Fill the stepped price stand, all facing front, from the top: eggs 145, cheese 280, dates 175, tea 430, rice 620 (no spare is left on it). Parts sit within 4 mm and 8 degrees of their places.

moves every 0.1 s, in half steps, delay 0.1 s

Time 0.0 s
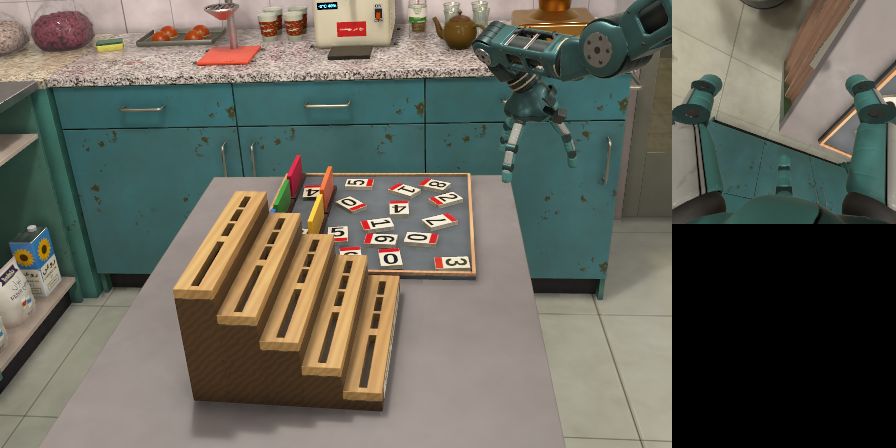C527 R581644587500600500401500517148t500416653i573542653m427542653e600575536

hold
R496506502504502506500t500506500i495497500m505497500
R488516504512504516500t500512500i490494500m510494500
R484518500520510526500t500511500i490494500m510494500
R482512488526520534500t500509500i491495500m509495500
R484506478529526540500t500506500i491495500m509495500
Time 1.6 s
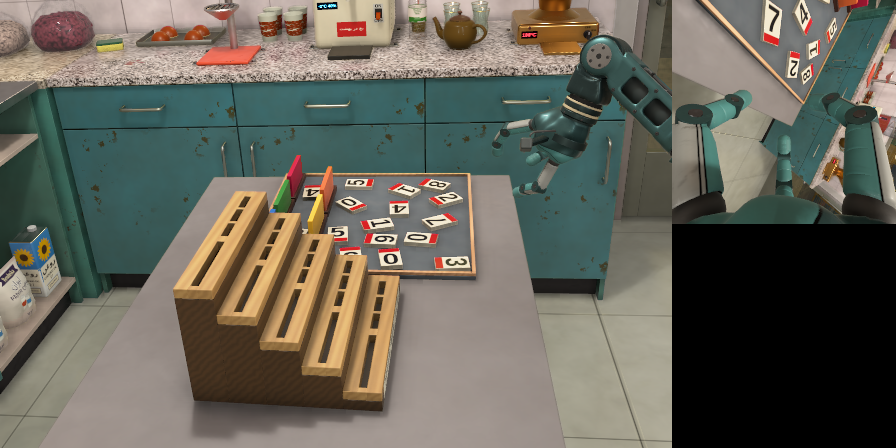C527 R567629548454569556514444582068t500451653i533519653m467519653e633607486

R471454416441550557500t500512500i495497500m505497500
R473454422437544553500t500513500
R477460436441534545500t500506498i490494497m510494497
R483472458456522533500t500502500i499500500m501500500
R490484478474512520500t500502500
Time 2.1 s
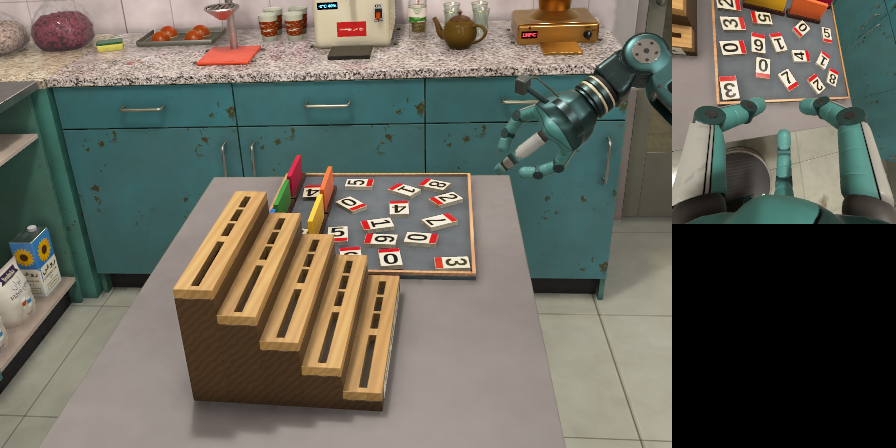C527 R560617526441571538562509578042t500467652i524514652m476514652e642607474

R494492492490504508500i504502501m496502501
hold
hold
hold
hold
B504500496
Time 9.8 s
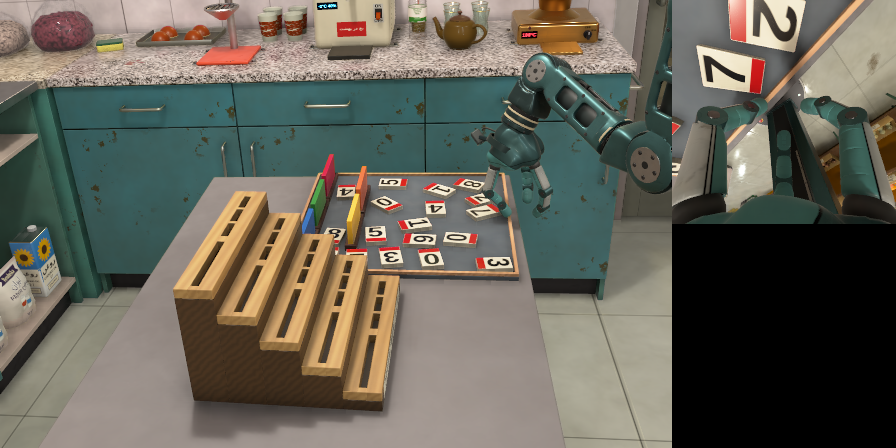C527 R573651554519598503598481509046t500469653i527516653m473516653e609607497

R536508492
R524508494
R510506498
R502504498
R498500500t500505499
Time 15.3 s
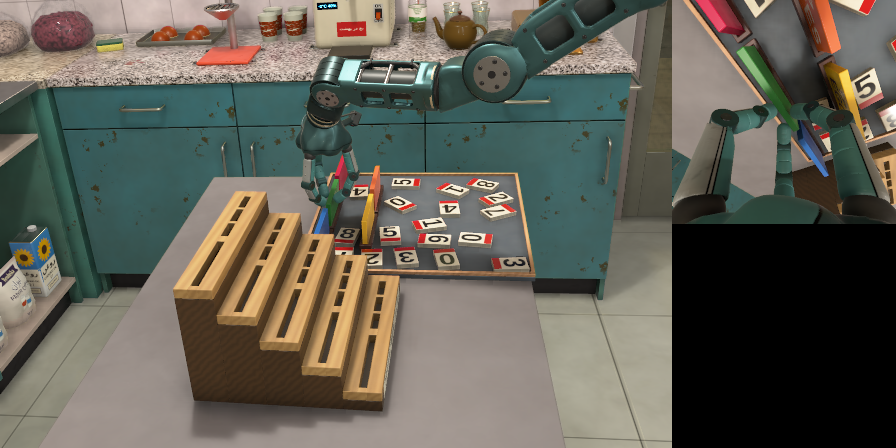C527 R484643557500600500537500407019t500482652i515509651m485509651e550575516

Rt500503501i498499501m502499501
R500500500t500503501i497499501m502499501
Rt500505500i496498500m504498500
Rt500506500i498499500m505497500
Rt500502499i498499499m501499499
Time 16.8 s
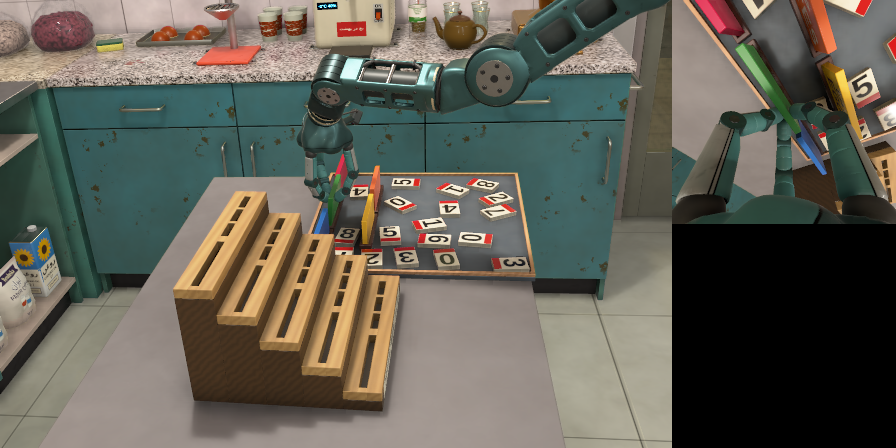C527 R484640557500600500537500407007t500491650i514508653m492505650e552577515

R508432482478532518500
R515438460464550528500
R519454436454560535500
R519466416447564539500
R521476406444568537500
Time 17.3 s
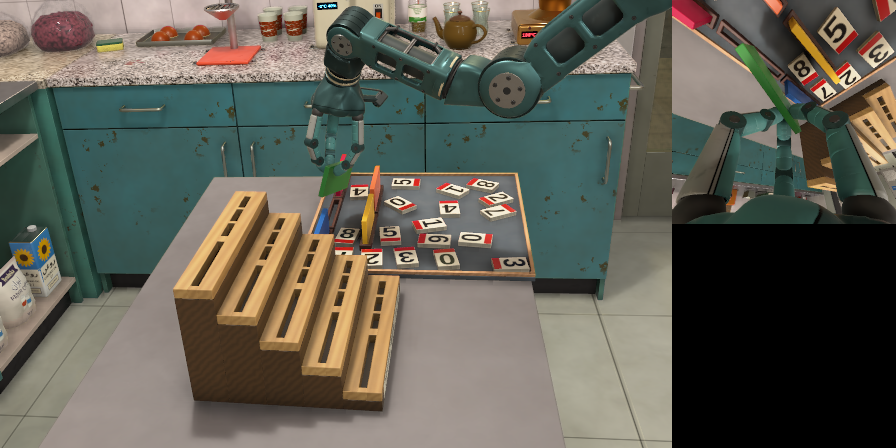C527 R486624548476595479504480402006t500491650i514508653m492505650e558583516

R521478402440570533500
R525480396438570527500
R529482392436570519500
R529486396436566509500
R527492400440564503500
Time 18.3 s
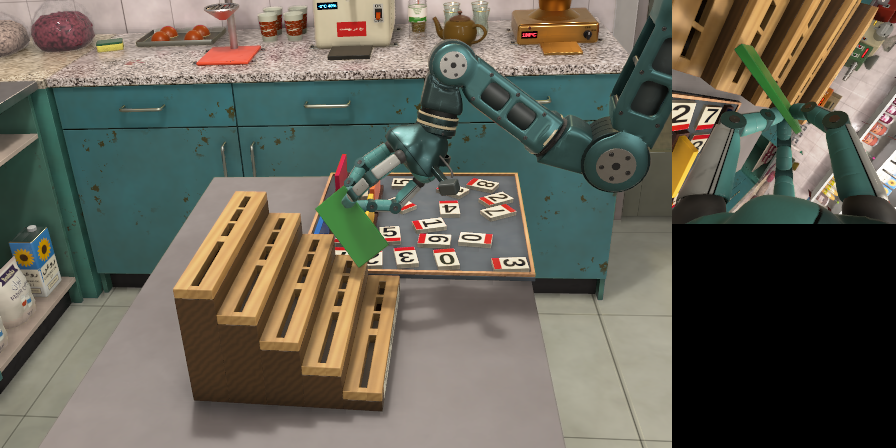C527 R495618495418555483443418511006t500491650i514508653m492505650e589604495

R507516418454556467500
R507514418456554461500
R507512418459554453500
R507512418461554441500
R505518418463552432500
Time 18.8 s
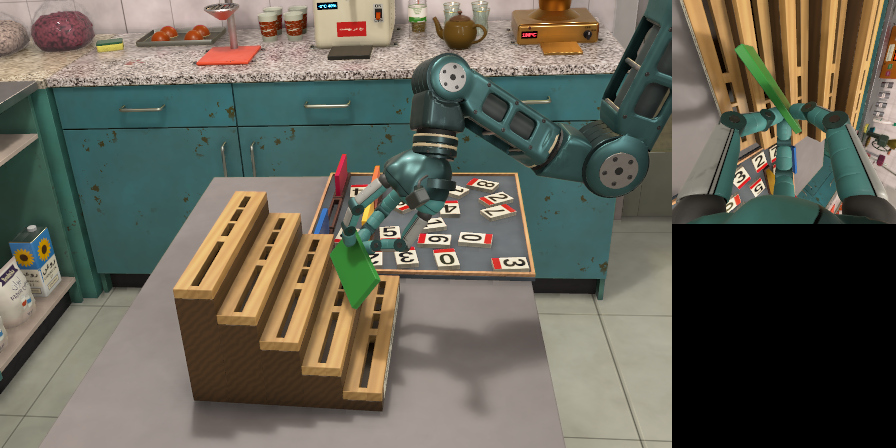C527 R498623473436576497444455570006t500491650i514508653m492505650e583602489

R501534428471544428500
R499548444477532432500
R498550468485520454500
R500544490494510480500
R502526500
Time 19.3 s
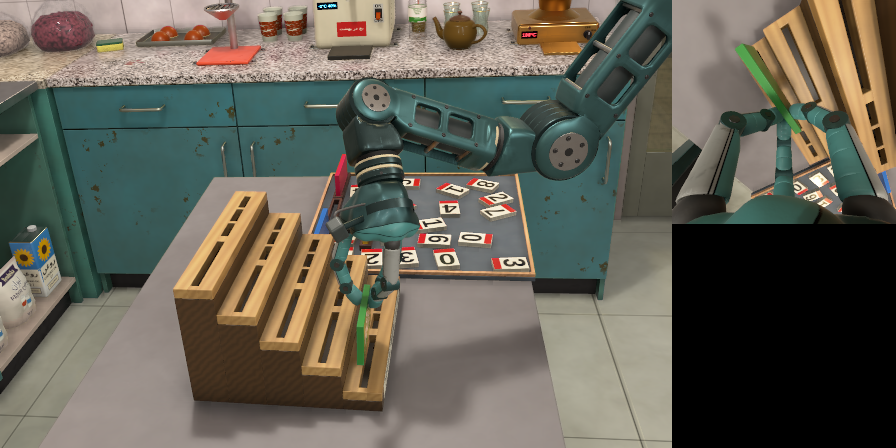C527 R499633455488599491463504593006t500491650i514508653m492505650e564592484

hold
hold
hold
R498500500498500500500
hold
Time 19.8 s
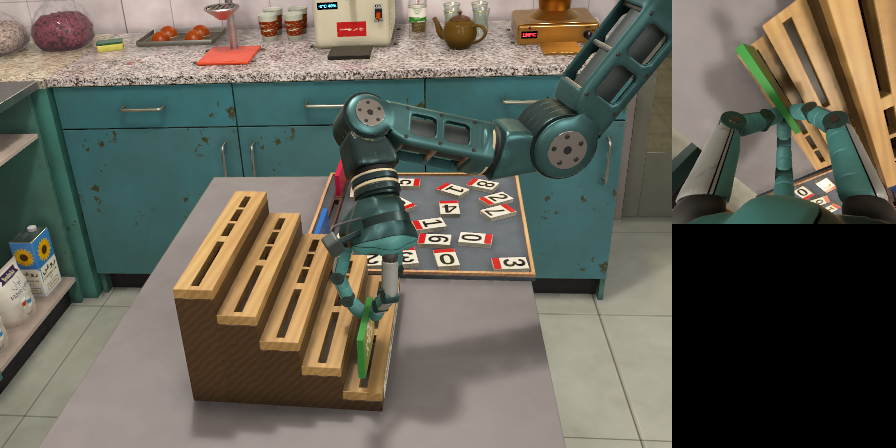C527 R500636455490599491464505593006t500491650i514508653m492505650e564592484

R500500502
hold
R502500500
R502504498502502500500
R502508498
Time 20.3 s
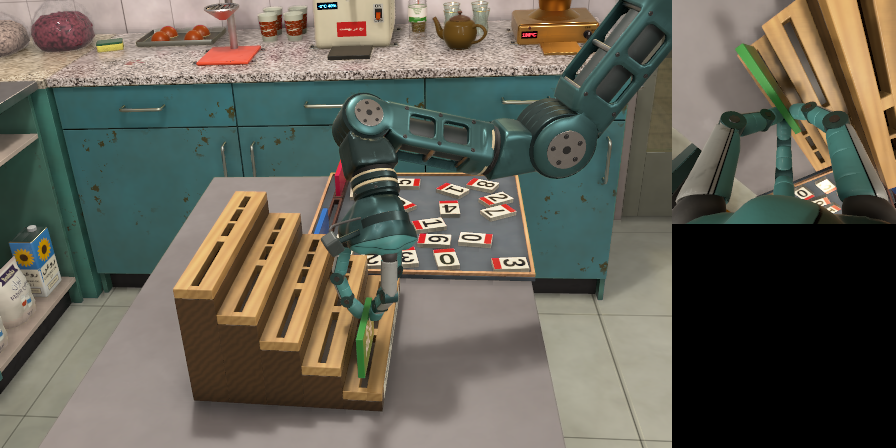C527 R500637455490599490465506593006t500491650i514508653m492505650e564592485

R500510500
R500510502
R502506504
R502504504
R500504504
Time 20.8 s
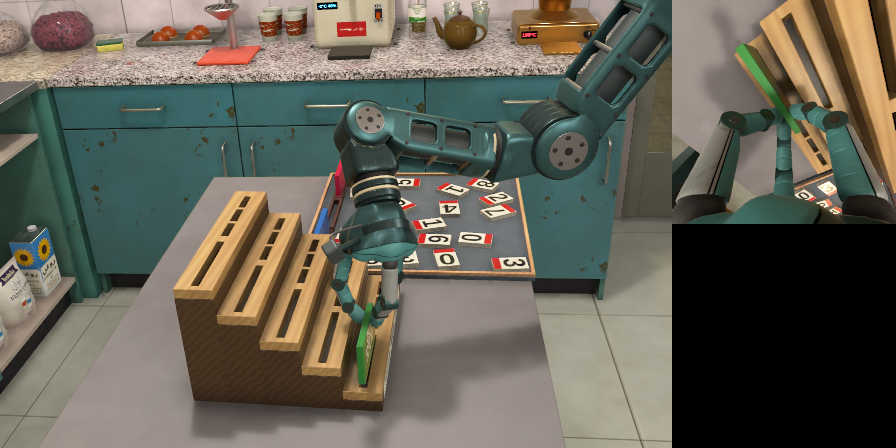C527 R500639455490599491465505594006t500491650i514508653m492505650e565592485

R500506504
R500508502502500500500
R500510498506500500500
R500510494508500498500
R500508494508502498500
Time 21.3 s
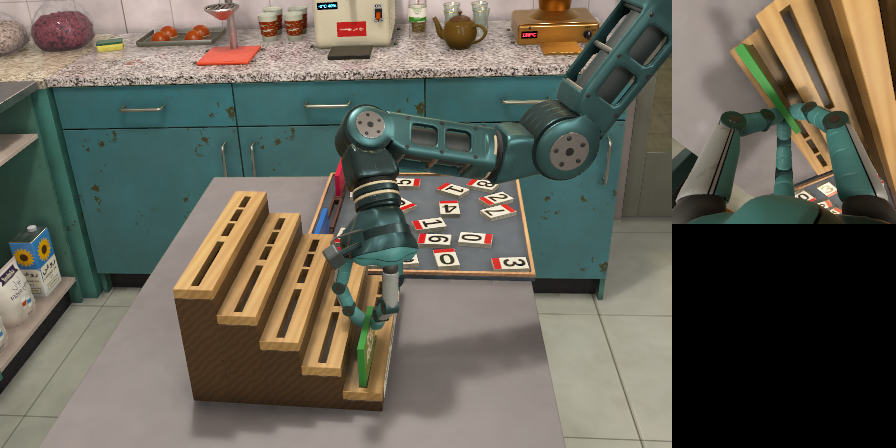C527 R500641455490599493465503594006t500491650i514508653m492505650e565593484

R500504496
R500502498502500500500
R500502500
hold
hold
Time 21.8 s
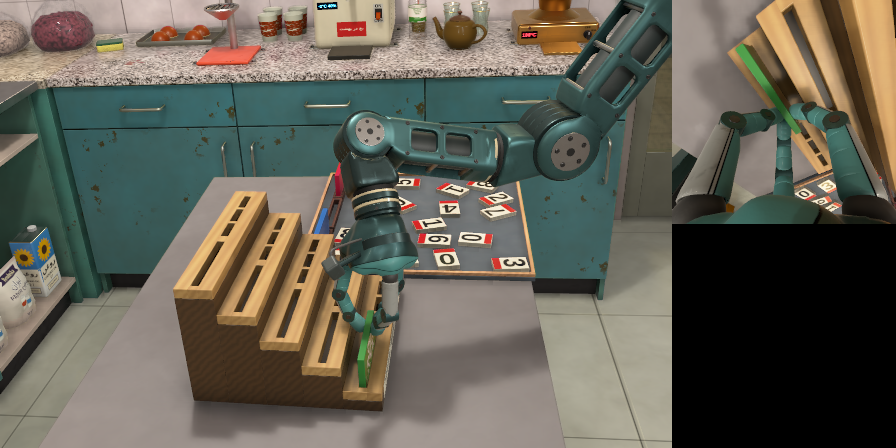C527 R500642455490600497466500594006t500491650i514508653m492504650e564592483

Rt500504498m506496496
Rt500499500i491495495m502499498
Rt500493502i498499498m495503501
Rt500490503i502501500m491505503
Rt500491502i503502500m491505503
Rt500494501m493504502
R500496500t500499500m497502500
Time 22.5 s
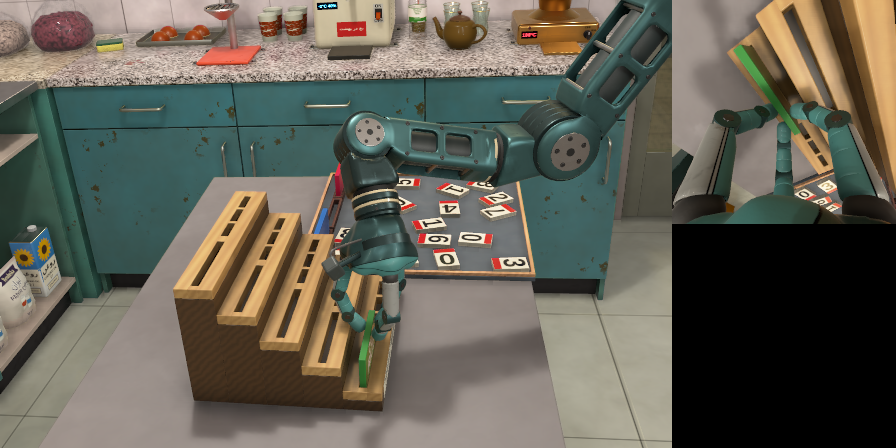C527 R500642455491600497466500594019t500482652i516509652m485509652e564592483

R500482500m499500500
R498468502500498502500t500497500i504502500m497501500
R494456510502494508500
R492456530506484520500
R487470566511468542500
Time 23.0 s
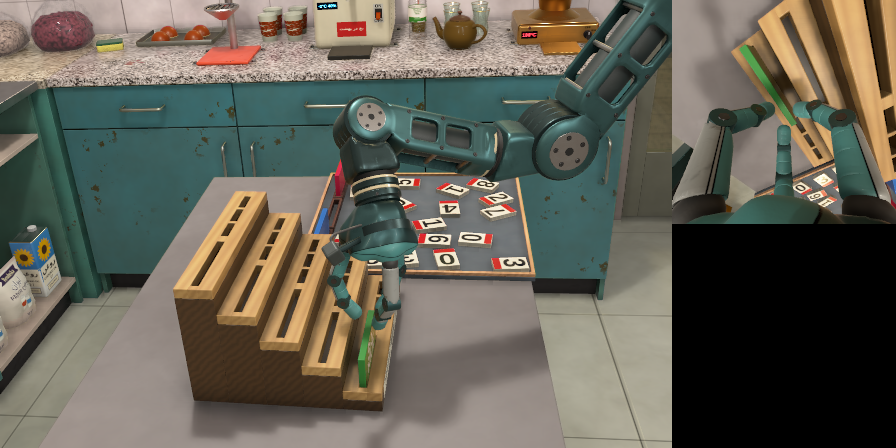C527 R499636456488599497464498593028t500478652i519511652m481511653e564592483

R487484594517456558500
R489490606523450562500
R489490606525448558500
R491488604529448550500
R491486602531448544500
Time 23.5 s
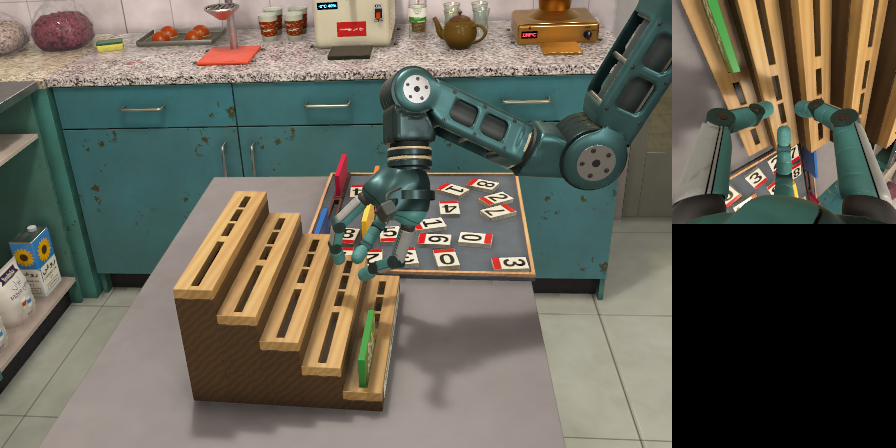C527 R495630480442582498441460570030t500477652i520512652m480512653e579600491

R491482600534448538500
R493478600536446532500
R495474600538444526500
R495470602540444521500
R495468606544442515500
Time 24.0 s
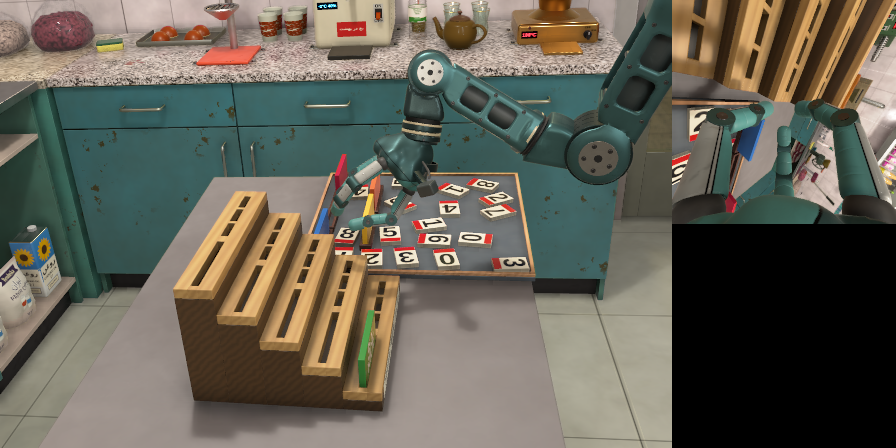C527 R492624508422560484438424518030t500477652i520512652m480512653e584602500

R495466606544440511500
R495460610546438507500
R495456614548436501500
R494454616550434495500
R494452618552432491500
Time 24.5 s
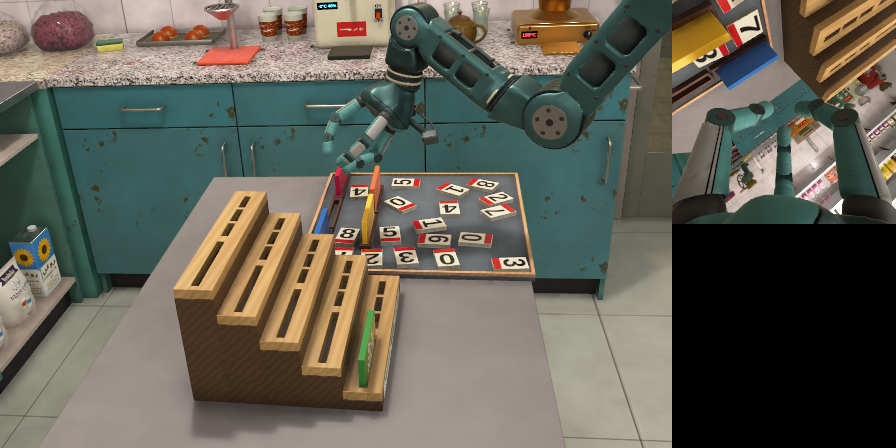C527 R491614538432564465454425453030t500477652i520512652m480512653e572592517

R492450620554430485500
R490448620556430481500
R488446618556430475500
R488446616554432471500
R489448612554434467500
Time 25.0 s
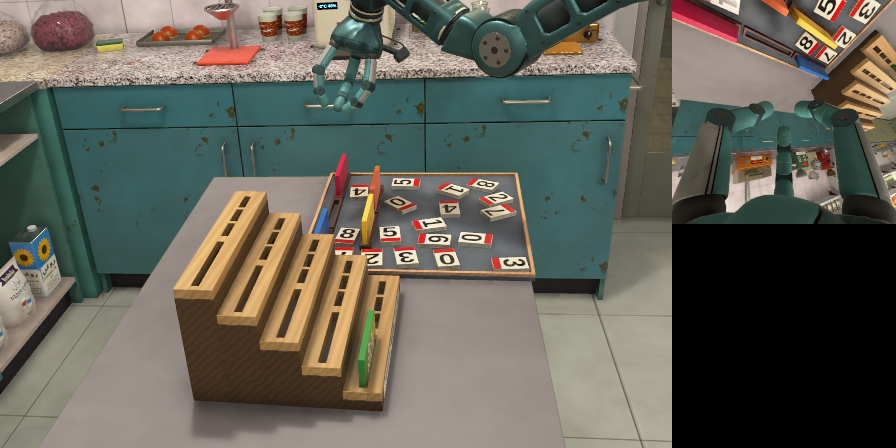C527 R490601571468590469495466406030t500477653i520512652m480512653e556568535

R491454600550442469500
R491466570536458476500
R493480540524474486500
R494492516512486494500
hold
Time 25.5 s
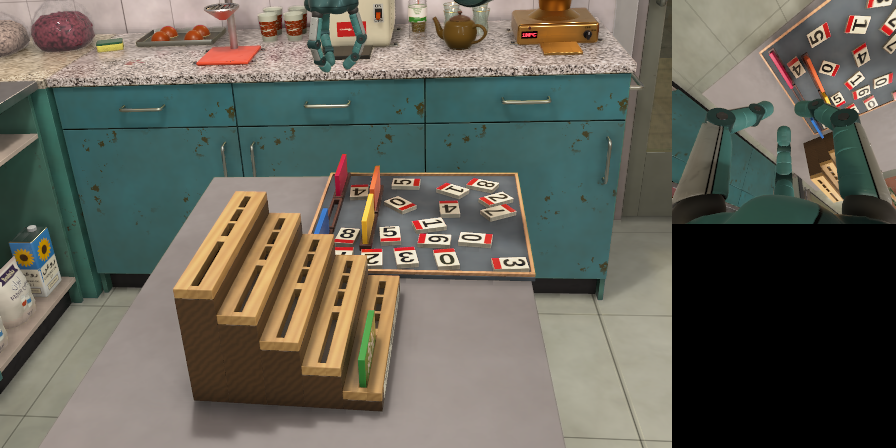C527 R490590596500600498535498406030t500477653i520512652m480512653e547545540

hold
hold
hold
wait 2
R498500498
hold
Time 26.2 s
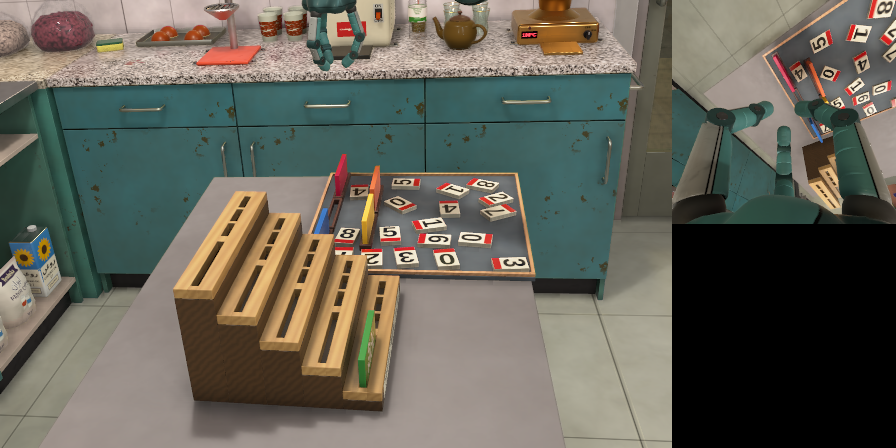C527 R489590596501600500537500407030t500477653i520512652m480512653e547545540

hold
hold
R500504500
R500512500e502516500
R502524500e502530500
R500534500e500538500
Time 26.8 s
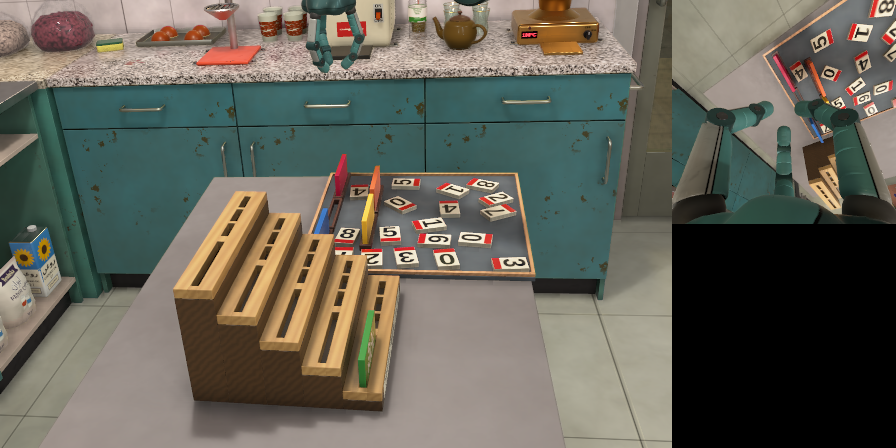C527 R489592596500600500537500407030t500477652i520512652m480512653e547546540

R500542500e500544500
R500552500e502550498
R500558500e502552498
R500554500e502548498
R500546500e500544500
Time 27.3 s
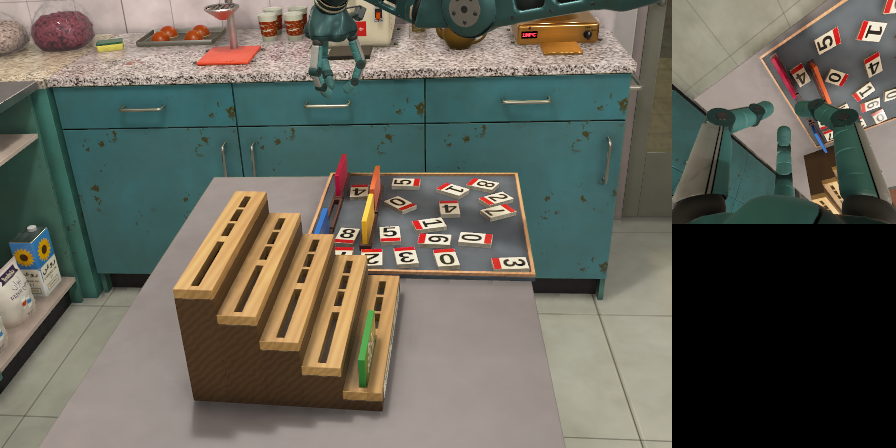C527 R489605596501600500537500407030t500477653i520512652m480512653e547559540

R500540500e500544500
R500542500e500546500
R500544500e500546500
R500544500e500544500
R500544500e500546500
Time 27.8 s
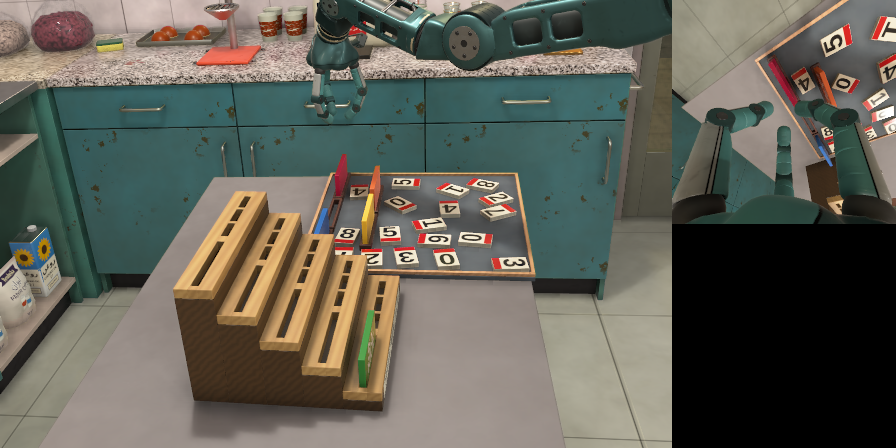C527 R489617596501600500537500407030t500477653i520512652m480512653e547571540

R500544500e500546500
R500544498e500546500
R500544500e500546500
R500544500e500544500
R500542500e500544500
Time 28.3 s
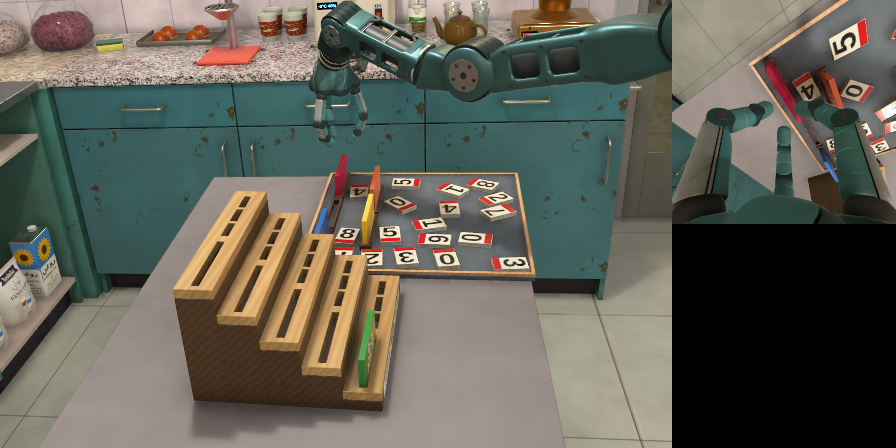C527 R489630596501600500537500407030t500477653i520512652m480512653e547584540

R500536500e500542500
R500528500e500536500
R500516500e502522500
hold
hold
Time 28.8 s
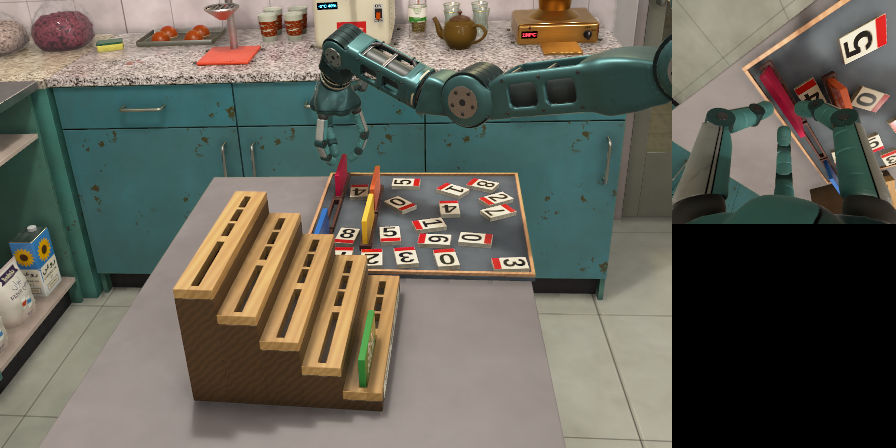C527 R489638596501600500537500407030t500477653i520512652m480512653e547594540

hold
hold
hold
R500508500
R500514500t500503500i498499500m503498500
R500516500t500502499i498499499m503498499
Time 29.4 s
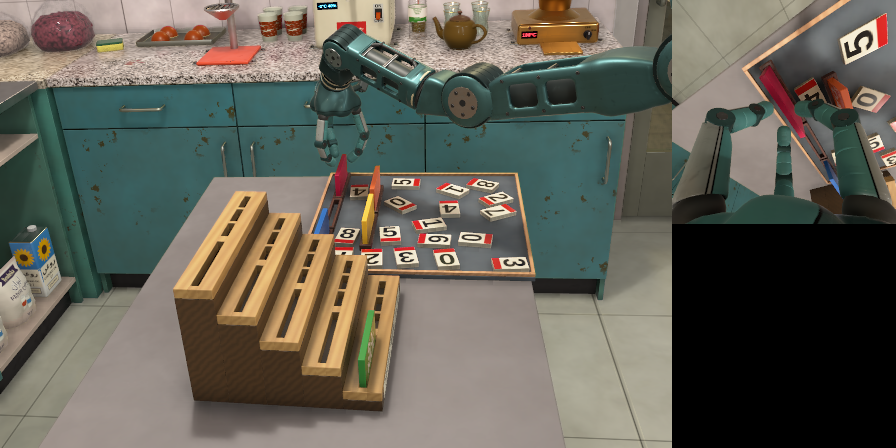C527 R489639596501600500537500407030t500477653i520512652m480512653e547594540

R500518500t500505498i493496497m507496497
R500518498t500500501i499500500m501500500
R500514498t500503499i497498499m504498498
Rt500506498i494496498m507496497
R500502500t500501500i501501501m499500501
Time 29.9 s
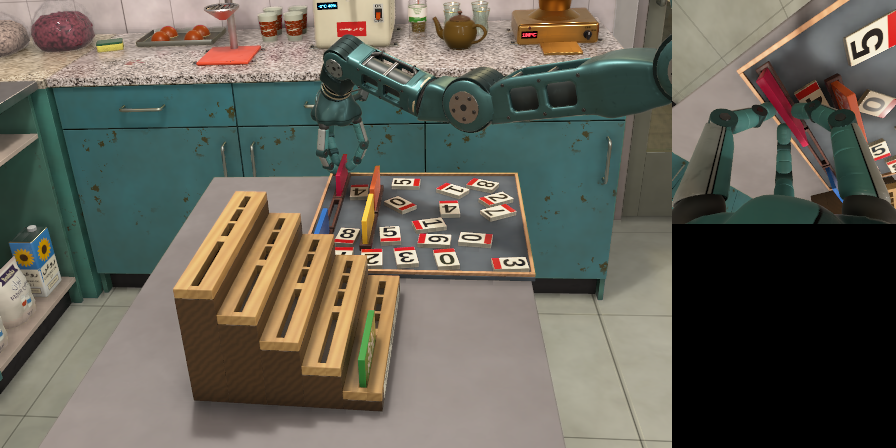C527 R489643595501600500537500407022t500480652i517510651m484509651e547595540

Rt500502500i498499500m501499500
Rt500504499i495497498m505497498
Rt500508497i490494495m510494495
R502500500
R504498500t500505498i491495496
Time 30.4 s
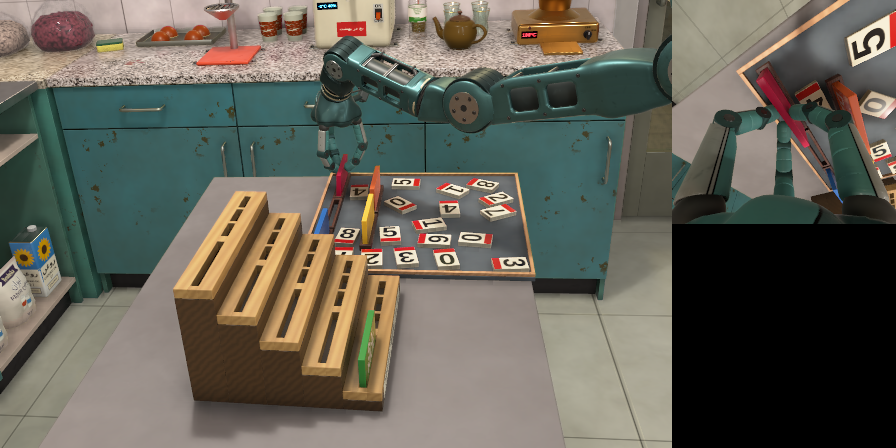C527 R489644595501600500537500407011t500486650i514508651m489506650e547596540

hold
Rt500504499i490494495m507496497
hold
hold
hold
hold
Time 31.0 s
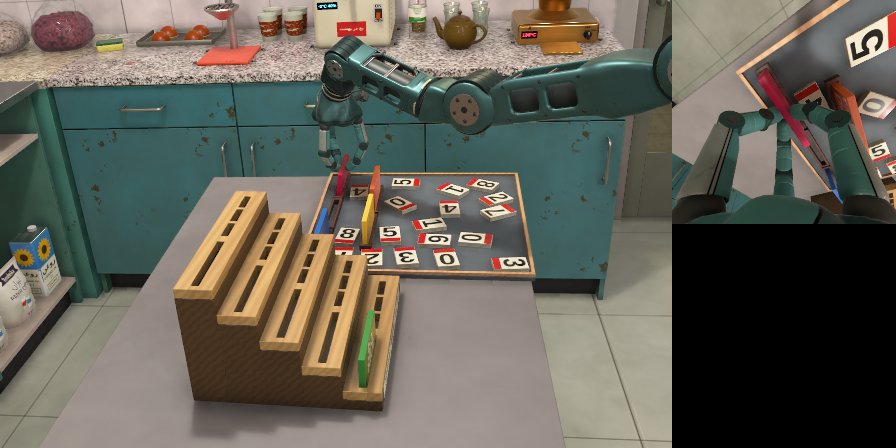C527 R489644595500600500537500407008t500490650i514508651m491505650e548596540

R502500500
hold
R502498500
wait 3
R502496500
R502488500e500488500
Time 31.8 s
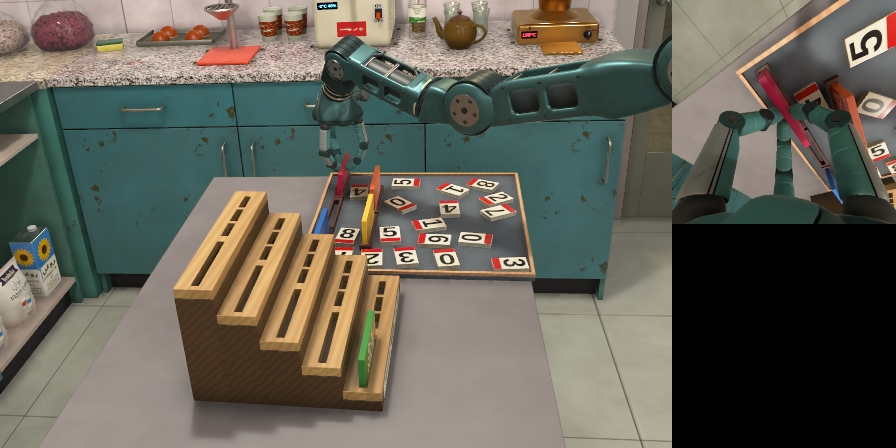C527 R490643595500600500537500407008t500490650i514508651m491505650e548597540

R500474500e500474500
R500462500e500464500
R500452500e500460500
R500454500e500460500
R500460500e500462500
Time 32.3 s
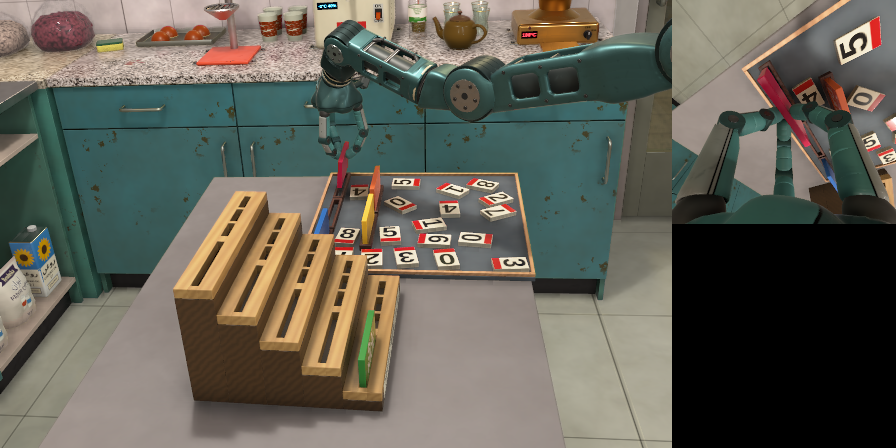C527 R490635596500600500537500407007t500490650i514508651m492505649e548589540

R500466500e500464500
R500466500e500466500
R500466500e500468500
R500468500e500470500
R500472498e500472498
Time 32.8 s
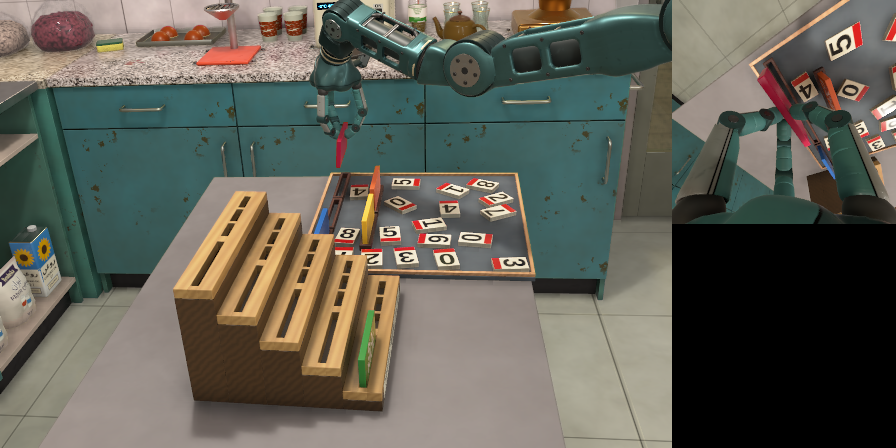C527 R490625596501600500537500407007t500490650i514508651m492505649e548580540

R500468498e500468498
R500466500e500464500
R500464500e500464500
R500464500e500464500
R500464500e500464500
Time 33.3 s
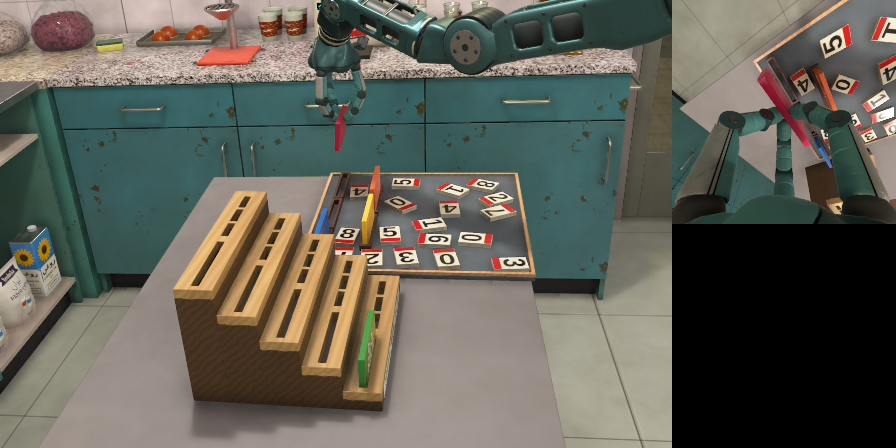C527 R490616596501600500537500407007t500490650i514508651m492505649e548571540

R500466500e500466500
R500468500e500468500
R500470500e502470500
R500478500e502472498
R500490500e502482498
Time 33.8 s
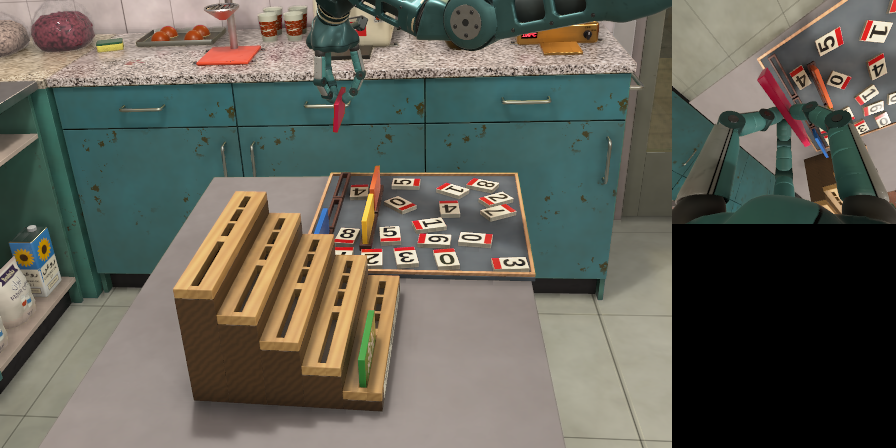C527 R490607596501600500537500407007t500490650i514508651m492505649e548561540

Re502492498
hold
R500498500
hold
R500498496498502502500
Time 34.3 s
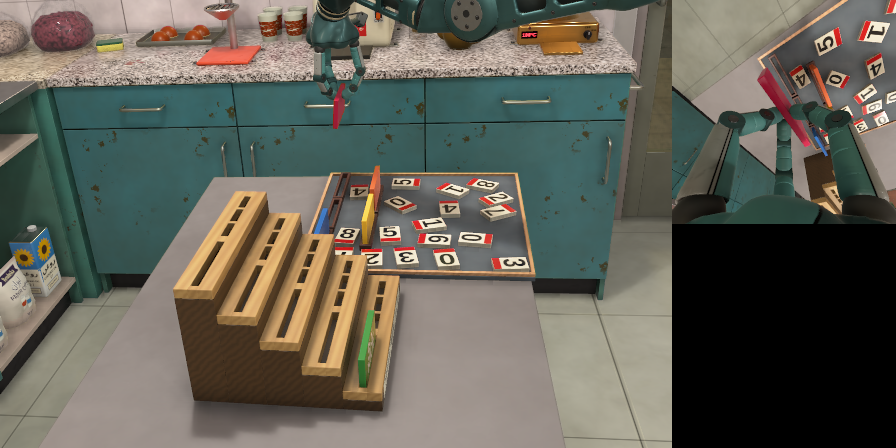C527 R490606596501600500537500407007t500490650i514508651m492505649e548559540

R502502482492510508500
R502506464482520518500
R503512434468536532500
R505518406453550541500
R507522388443558543500
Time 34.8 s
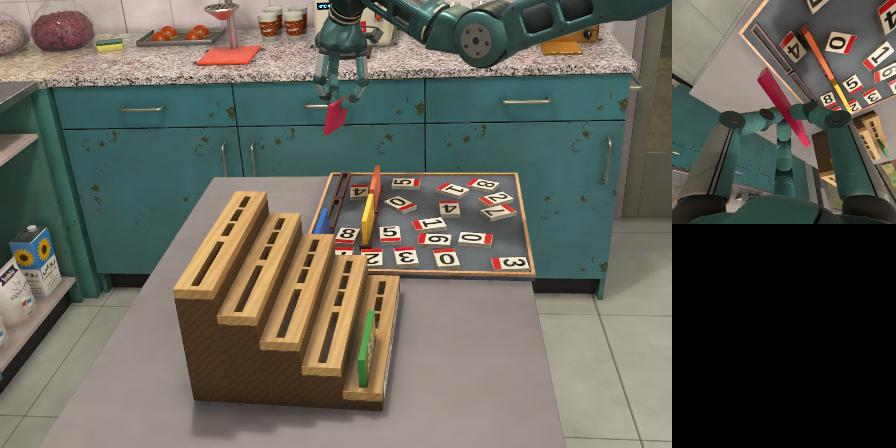C527 R489608584481597484518487402007t500490650i514508651m492505649e552569538

R506522380439562541500
R502520378436564533500
R500518376434564527500
R498516376434564519500
R498514374434562513500
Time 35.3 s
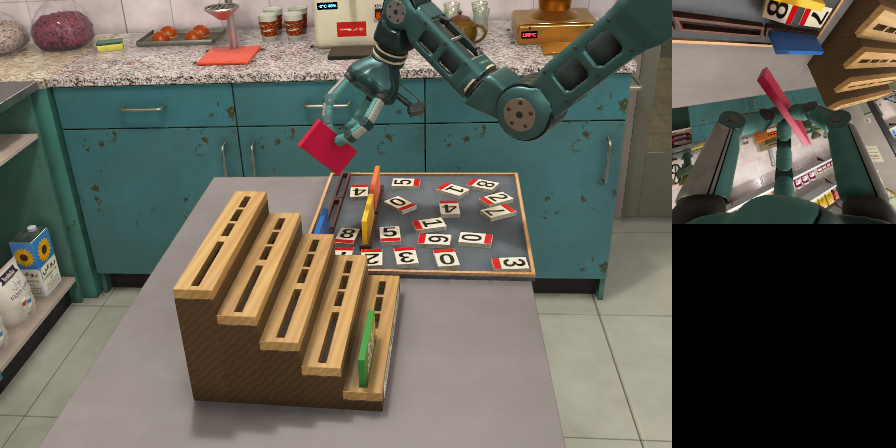C527 R489613551434565463476435428007t500490650i514508651m492505649e567595527

R500510376434560507500
R500508380436556503500
R502506382438554499500
R504504384440552495500
R501504386444548489500
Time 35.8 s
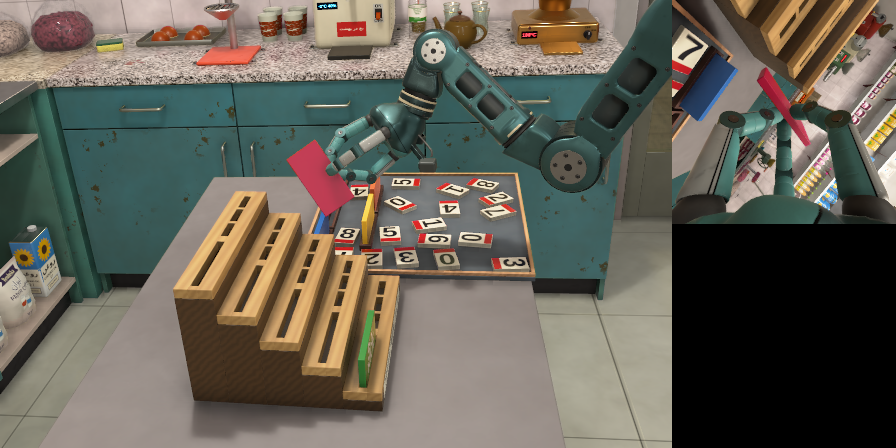C527 R489614518413543475457410496007t500490650i514508651m492505649e579609508

R497504390448546483500
R495504392450546477500
R495502392452546471500
R495496394454544467500
R493494396456544463500
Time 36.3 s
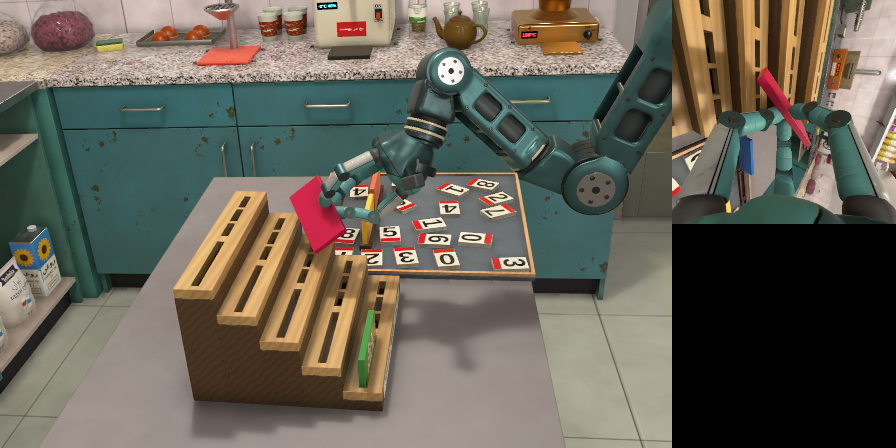C527 R488615488416553493453432555007t500490650i514508651m492505649e582612496

R487498394457544451500
R483498392459544441500
R485500394467542430500
R489504400473538424500
R493522426485524430500
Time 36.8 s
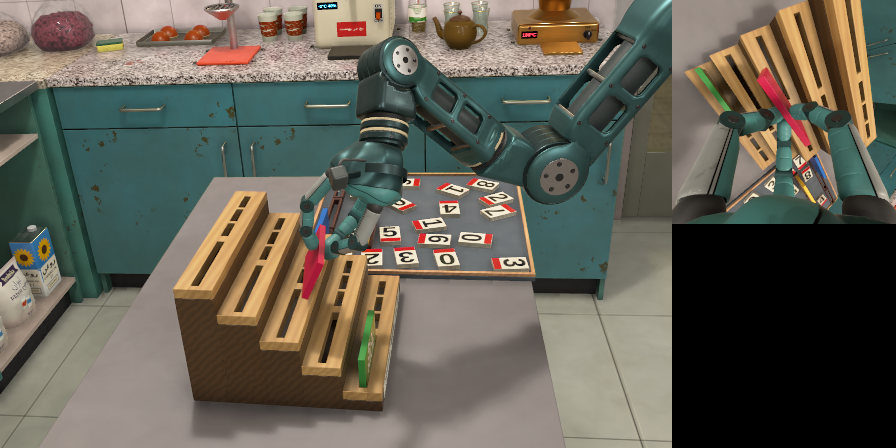C527 R486616458453588498461482590007t500490650i514508651m492505649e562601484

R497542454493510440500
R500548480497502460500
R500542496498498482500
R500526502
R502510502
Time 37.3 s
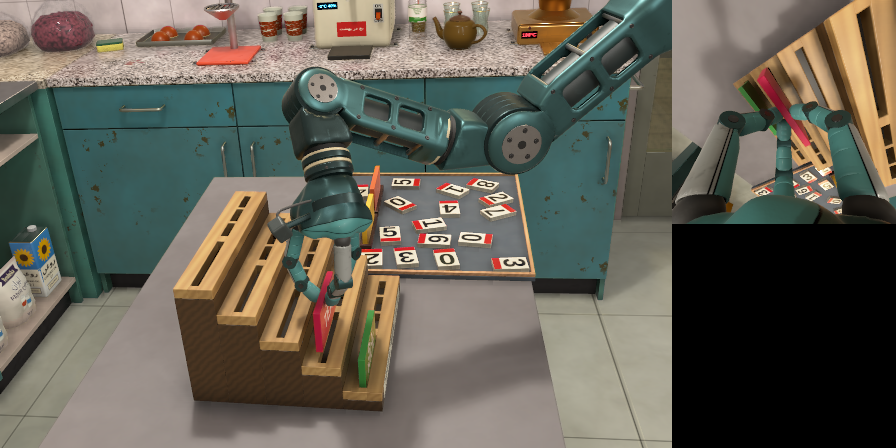C527 R486627449491600495464501593007t500490650i514508651m492505649e548587479

hold
hold
hold
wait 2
R500502500498502500500
R502504500496504500500
